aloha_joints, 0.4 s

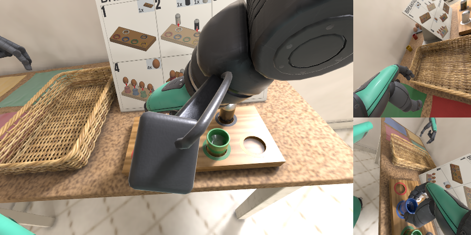R joints 123 27 -81 124 -92 64 -148, 376 103 874, -1 0 -100, 32 95 0, 36, tips 16 20 124, 24 70 125, 7 71 126, -10 43 56, -22 42 51. L joints 134 96 -79 73 107 -96 -45, 440 603 942, 1 0 -100, -88 48 0, 65, tips 15 -7 124, 24 -87 126, 7 -87 125, -10 -40 66, -22 -39 59. Torso joints 80. Base. Head 19 28. Camera 246 30 1093, 61 29 -74, 30 -95 -12
[2.341, 1.672, -1.384, 1.281, 1.866, -1.679, -0.788, 0.68, 0.015, -0.007, 0.124, 0.024, -0.087, 0.126, 0.007, -0.087, 0.125, -0.010, -0.040, 0.066, -0.022, -0.039, 0.059, 2.139, 0.468, -1.408, 2.172, -1.604, 1.110, -2.591, 0.37, 0.016, 0.020, 0.124, 0.024, 0.070, 0.125, 0.007, 0.071, 0.126, -0.010, 0.043, 0.056, -0.022, 0.042, 0.051, 0.080, 0.000, 0.000, 0.000, 0.333, 0.482]

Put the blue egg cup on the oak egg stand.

[2.341, 1.672, -1.384, 1.281, 1.866, -1.678, -0.788, 0.68, 0.015, -0.007, 0.124, 0.024, -0.086, 0.126, 0.007, -0.087, 0.125, -0.010, -0.040, 0.066, -0.021, -0.040, 0.059, 2.132, 0.468, -1.415, 2.171, -1.615, 1.105, -2.592, 0.22, 0.016, 0.032, 0.122, 0.023, 0.065, 0.124, 0.007, 0.066, 0.124, -0.010, 0.043, 0.055, -0.022, 0.042, 0.051, 0.080, 0.000, 0.000, 0.000, 0.333, 0.482]
